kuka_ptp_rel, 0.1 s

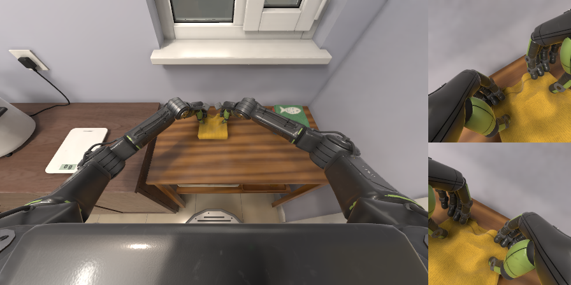R joints 55 25 -70 80 33 -50 60, 599 -45 30, 5 27 -96, 99 8 7, 25, tips 15 27 124, 21 67 125, 4 67 125, -13 68 122, -28 70 109. L joints 46 22 -56 79 33 -52 46, 599 53 29, 3 -28 -96, -99 13 -7, 25, tips 15 -27 124, 21 -67 125, 4 -67 125, -12 -67 121, -27 -69 110. Torso joints 420. Base. Head 0 57. Camera 94 0 595, 54 0 -84, 0 -100 0

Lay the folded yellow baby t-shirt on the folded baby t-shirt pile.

R: PTP_REL {A1 0.51, A2 0.32, A3 0.32, A4 0.89, A5 0.52, A6 -0.96, A7 -0.11}
R: GRIP(24.8)
L: PTP_REL {A1 0.39, A2 0.33, A3 0.29, A4 1.07, A5 0.31, A6 -1.11, A7 0.16}
L: GRIP(26.0)
L: SET_thumb({thumb_x -0.1, thumb_y 0.7, thumb_z 1.0})
